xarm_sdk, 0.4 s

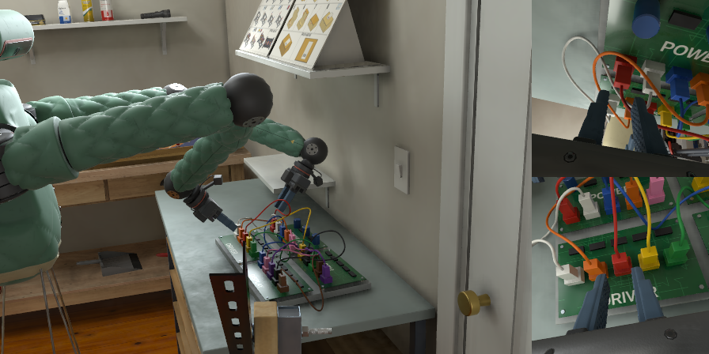R 657 108 107, 69 1 -72, 2 -100 1, 26. L 844 191 112, -60 -1 -80, 2 -100 0, 26. Base. Camera 262 -1561 745, 28 92 -28, 95 -31 -5
right.set_servo_cartesian([657.3, 108.2, 106.6, 179.5, -43.7, 1.7])
right.set_gripper_position(200)
left.set_servo_cartesian([843.6, 191.2, 111.8, -179.9, 36.7, 1.0])
left.set_gripper_position(200)
base.move(0.0, 0.0, 0.0)

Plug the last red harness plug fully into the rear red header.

right.set_servo_cartesian([641.6, 108.2, 191.3, 179.5, -29.3, 1.7])
left.set_servo_cartesian([851.2, 191.9, 198.0, -180.1, 23.7, 0.8])
base.move(0.1, 0.0, 0.0)
